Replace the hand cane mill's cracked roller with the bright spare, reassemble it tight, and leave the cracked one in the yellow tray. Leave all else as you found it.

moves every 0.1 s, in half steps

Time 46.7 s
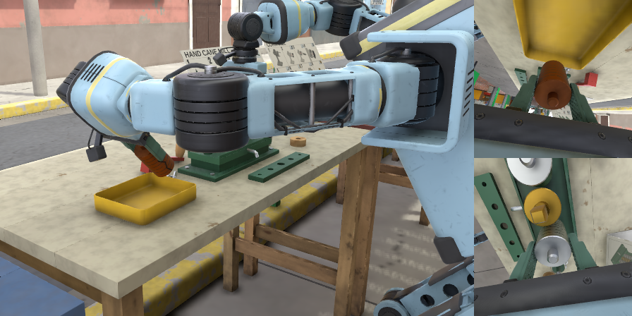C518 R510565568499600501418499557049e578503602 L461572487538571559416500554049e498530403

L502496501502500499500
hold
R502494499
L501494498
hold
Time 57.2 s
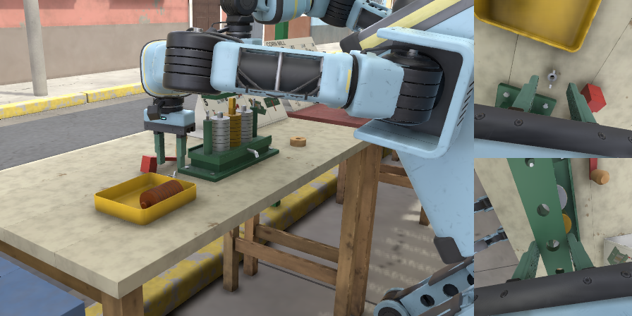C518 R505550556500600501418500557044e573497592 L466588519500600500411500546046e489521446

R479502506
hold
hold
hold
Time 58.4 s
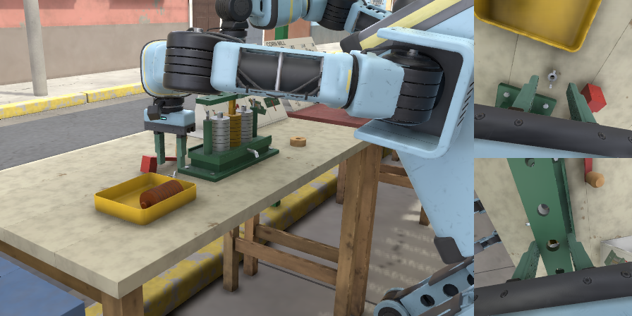C518 R503553556500600502418499557044e571499591 L467588519500600500411500546046e489521446

R502514499
R500514500
R500512500
R501512498
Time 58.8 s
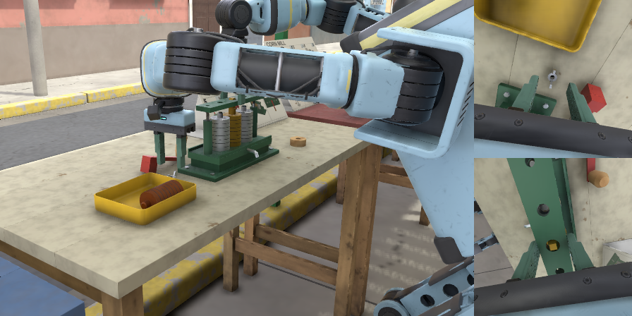C518 R503558556500600502418499557044e571501592 L466588519500600500411500546046e489521446

R502512501
R502510501
R500504500
hold
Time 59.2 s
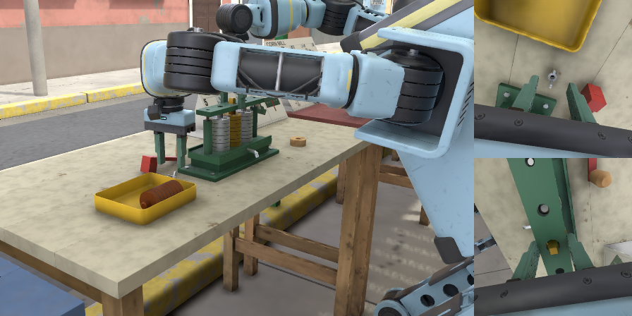C518 R503560556499600502418498557044e571503592 L467588519500600500411500546046e489521446

hold
R499500496
R497498495
R497498497e499496496
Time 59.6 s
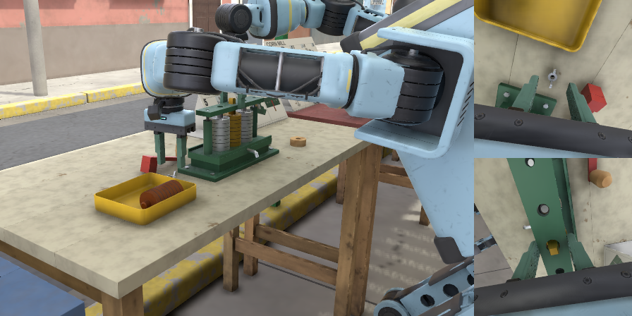C518 R503560556500600502418499557044e570503592 L467588519500600500411500546046e489521446

R496498501e499494496
R497498503
R499498504
R503494505
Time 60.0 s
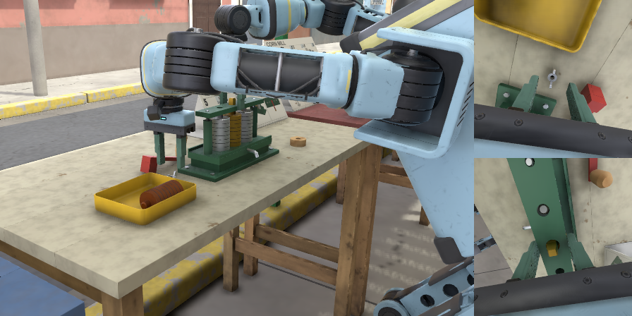C518 R503561557500600502418499557044e570502591 L466588519500600500411500546046e489521446

R505492504
R506492502
R506492500
R507492498
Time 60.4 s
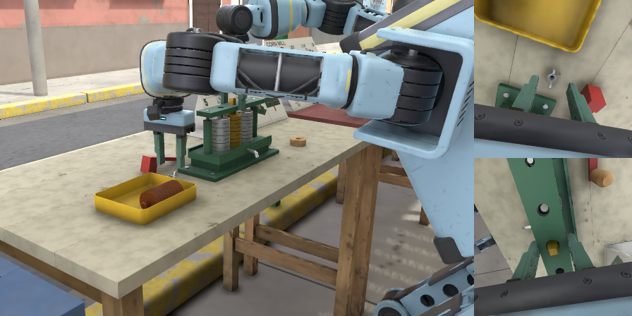C518 R503561557499600502418498557044e571502592 L466588519500600500411500546046e489521446

R506492495
R502492492
R500492492
R498494493
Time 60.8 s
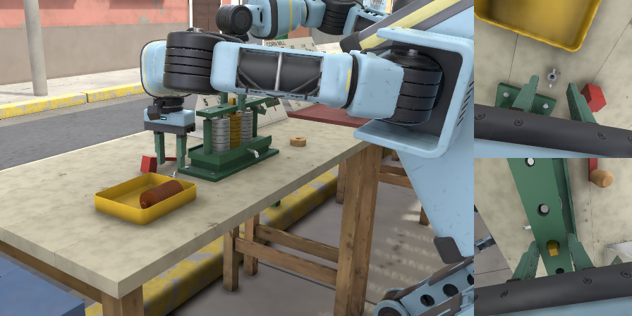C518 R503560556499600502418498557044e571502592 L466588519500600500411500546046e489521446

R497494495
R501496498
R502498501
R502498501
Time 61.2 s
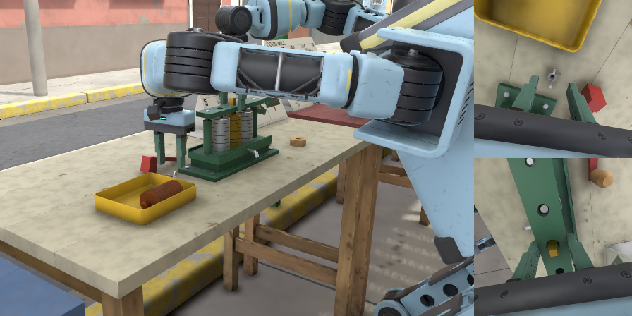C518 R503561556500600502418499557044e570502592 L466588519500600500411500546046e489521446

hold
hold
hold
R501500498
R501504498
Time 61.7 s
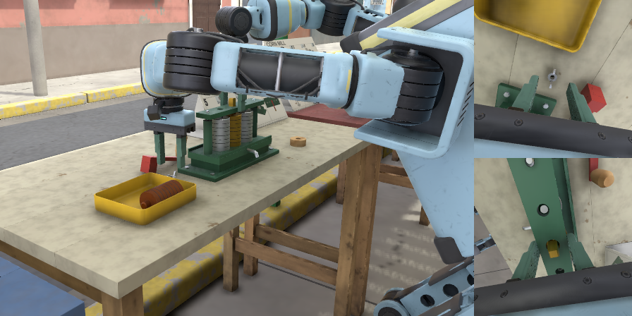C518 R503562556500600502418499557044e570503592 L467588519500600500411500546046e489521446

R501506498
R501504498
hold
R502496501
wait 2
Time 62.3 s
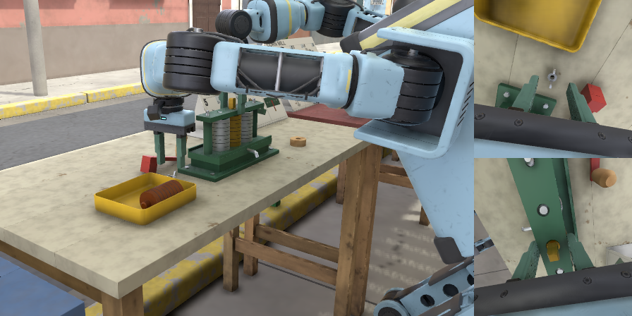C518 R503563556500600502418499557044e570504592 L466588519500600500411500546046e489521446

R501502498500500500516
hold
hold
hold
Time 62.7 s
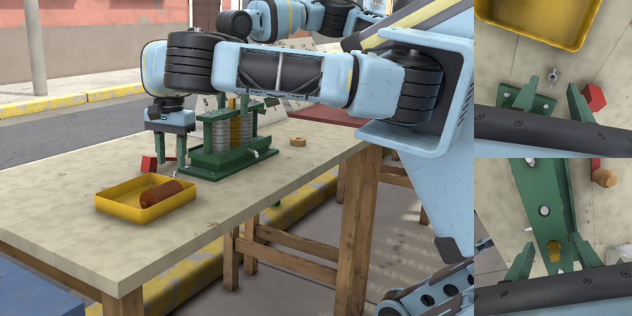C518 R503564556500600502418499557060e570504592 L467588519500600500411500546046e489521446

hold
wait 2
R499480502
R501460502500500500486
R507444510e514470502
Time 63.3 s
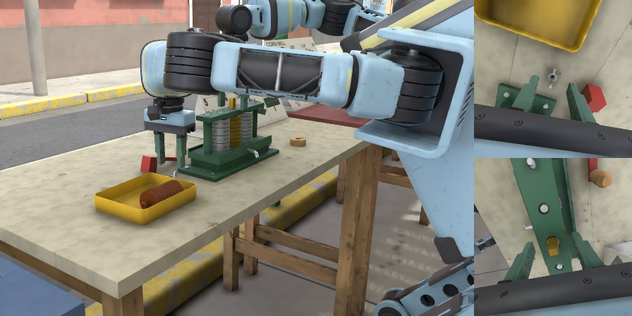C518 R503559556499600502418498557058e571502592 L467588519500600500411500546046e489521446

R517444526e523466513
R530464553500502500500e539478538
R545492574500504500500e551496561
R551506584498504499500e558500565
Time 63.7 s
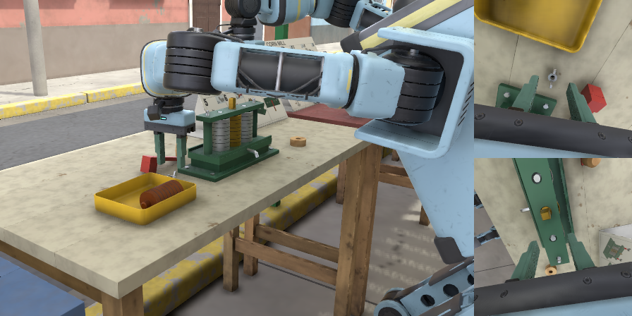C518 R510552567499600502419498558046e579498600 L467588519500600500411500546046e489521446

R551508584498504499500
R551512582501504498500
R550520577501504498500
R543542567500504500500e550520544
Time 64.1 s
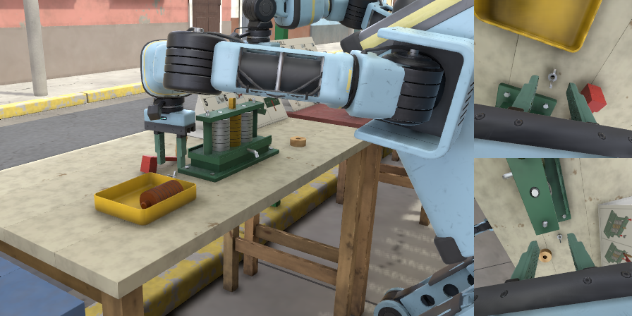C518 R521554585500600501420499561046e592500613 L467588519500600500411500546046e489521446

R534566554500504500500e536524533
R524582538501504498500
R517590528500504500500
R514590523500504500500
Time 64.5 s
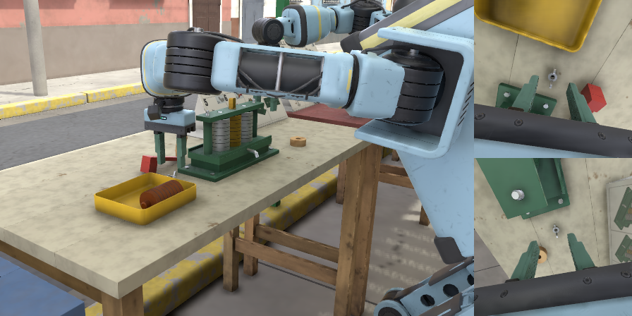C518 R527572595500600501422499563046e598508620 L467588519500600500411500546046e489521446

R512582522500504500500e507534512
R510562515
R508540509500502500500
R505520506
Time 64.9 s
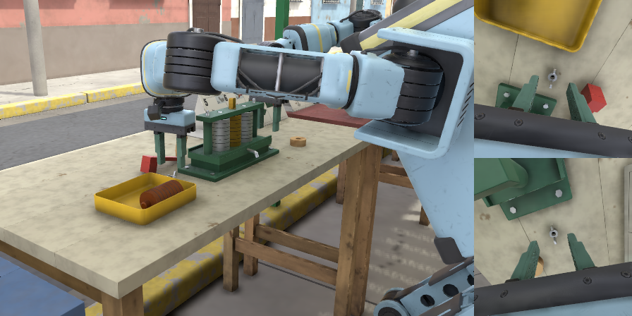C518 R529586598500600501424500565046e600514622 L467588519500600500411500546046e489521446

hold
R500500500
hold
R498502499 L500502500
R500514500 L500512500
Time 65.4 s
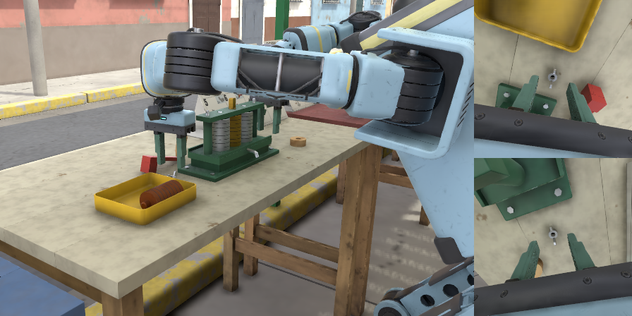C518 R529587598500600501424500565046e600514622 L467588519500600500411500546046e489521446

R500528500 L502524501
R499534502 L502532501e500504508
R499532502 L502532501e500506508
R500528500 L500526500e499512502
